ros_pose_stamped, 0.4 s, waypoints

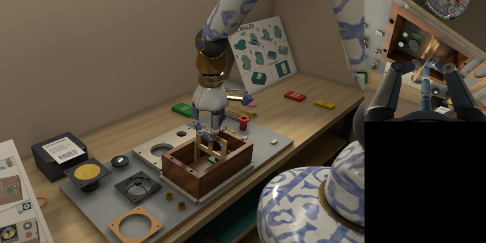R 443 1 140, -1 -3 -100, 1 100 -3, 3, tips 0 -12 147, 6 5 146, -6 5 146. Base. Camera -30 545 584, 64 -60 -49, -68 -73 0
pose: {position: {x: 0.4426, y: 0.0006, z: 0.1401}, orientation: {x: -0.005, y: -1.000, z: 0.016, w: 0.004}}
gripper: {position: 0.0028}
thumb: {thumb_x: 0.0000, thumb_y: -0.0121, thumb_z: 0.1466}
index: {index_x: 0.0063, index_y: 0.0050, index_z: 0.1464}
middle: {middle_x: -0.0060, middle_y: 0.0054, middle_z: 0.1455}
base: {forward: 0.0000, left: 0.0000, turn_left: 0.000}

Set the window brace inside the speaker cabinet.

pose: {position: {x: 0.4418, y: 0.0002, z: 0.1072}, orientation: {x: -0.005, y: -1.000, z: 0.016, w: 0.004}}
gripper: {position: 0.0000}
thumb: {thumb_x: 0.0000, thumb_y: -0.0021, thumb_z: 0.1418}
index: {index_x: -0.0005, index_y: -0.0023, index_z: 0.1415}
middle: {middle_x: 0.0016, middle_y: -0.0011, middle_z: 0.1404}
base: {forward: 0.0000, left: 0.0001, turn_left: 0.000}
